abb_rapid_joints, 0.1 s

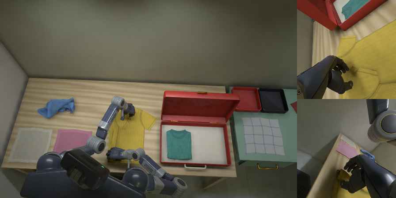R joints 76 48 -126 115 79 -43 -52, 258 -12 833, -4 30 -95, 4 95 30, 33, tips 15 23 124, 21 71 125, 4 71 125, -13 72 122, -28 74 109. L joints -31 56 22 42 -5 -81 -56, 585 -38 839, -4 31 -95, -33 89 31, 33, tips 15 -23 124, 21 -71 125, 4 -71 125, -12 -72 121, -28 -73 109. Torso joints 587. Base. Camera -91 -271 2450, 46 6 -89, 17 -99 3
T_ROB_R: MoveAbsJ [76.5,47.6,-126.3,115.0,79.2,-43.0,-51.9], vmax, fine, tool0;
T_ROB_R: g_MoveTo 33.3;
T_ROB_R: Set_thumb [14.6,22.8,124.3];
T_ROB_R: Set_index [21.0,71.3,125.3];
T_ROB_R: Set_middle [4.0,71.0,125.3];
T_ROB_R: Set_ring [-12.8,71.9,121.6];
T_ROB_R: Set_little [-27.7,73.9,109.2];
T_ROB_L: MoveAbsJ [-30.8,55.9,22.3,42.1,-4.8,-81.5,-55.8], vmax, fine, tool0;
T_ROB_L: g_MoveTo 33.0;
T_ROB_L: Set_thumb [15.0,-22.9,124.4];
T_ROB_L: Set_index [20.8,-70.9,125.4];
T_ROB_L: Set_middle [4.1,-70.9,125.4];
T_ROB_L: Set_ring [-12.3,-71.6,121.5];
T_ROB_L: Set_little [-27.9,-73.5,109.4];
Set_torso [587.2];
Set_base [0.0,0.0,0.0];

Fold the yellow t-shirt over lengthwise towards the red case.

T_ROB_R: MoveAbsJ [70.6,50.0,-120.1,121.1,68.7,-49.7,-36.1], vmax, fine, tool0;
T_ROB_R: g_MoveTo 33.8;
T_ROB_R: Set_thumb [14.7,22.7,124.3];
T_ROB_R: Set_index [20.9,71.5,125.3];
T_ROB_R: Set_middle [4.1,71.1,125.2];
T_ROB_R: Set_ring [-12.7,72.0,121.6];
T_ROB_R: Set_little [-27.6,73.4,109.2];
T_ROB_L: MoveAbsJ [-30.7,53.9,27.4,50.7,-0.6,-85.2,-60.5], vmax, fine, tool0;
T_ROB_L: Set_thumb [15.1,-23.1,124.5];
T_ROB_L: Set_index [20.7,-70.5,125.3];
T_ROB_L: Set_middle [4.2,-70.6,125.3];
T_ROB_L: Set_ring [-12.2,-71.2,121.4];
T_ROB_L: Set_little [-27.9,-73.7,109.4];
Set_base [0.2,-0.2,0.0];
